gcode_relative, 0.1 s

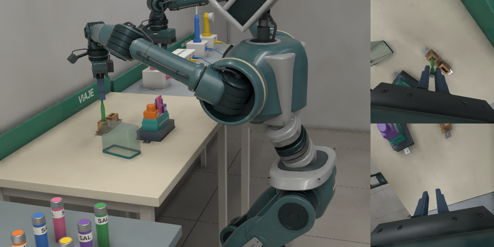R 459 -179 184, -1 0 -100, 100 -4 -1, 19. L 551 74 124, 0 0 -100, 59 -81 0, 14. Base. Camera -419 1525 617, 40 -86 -33, -91 -41 -3

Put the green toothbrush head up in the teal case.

T2 G91 G1 X0.0 Y0.0 Z0.0 A0.0 B0.0 C0.0 S8.2
